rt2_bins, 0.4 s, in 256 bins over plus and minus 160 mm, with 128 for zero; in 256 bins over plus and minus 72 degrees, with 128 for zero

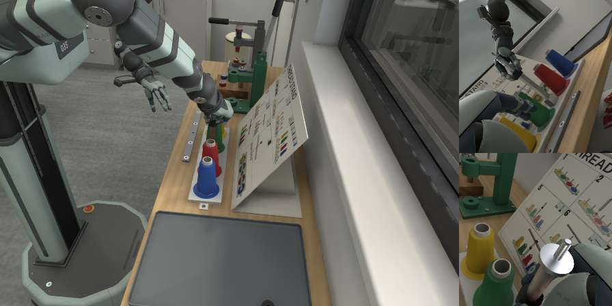R 497 1 917, -32 34 -89, 86 50 -12, 18, tips 12 24 104, 20 53 105, 5 57 106, -8 34 52. L 301 165 837, 36 -34 -87, -64 58 -49, 81, tips 13 11 103, 20 -89 104, 5 -89 105, -8 -34 56. Base. Camera 558 -787 1430, -1 78 -62, 100 6 7

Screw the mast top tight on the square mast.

0 127 128 127 128 129 55 248 129 131 126 128 126 127 128 127 127 128 128 126 128 128 128 128 128 128 0 128 128 128 128 128 128 128 128 128 128 128 128 128 128 128
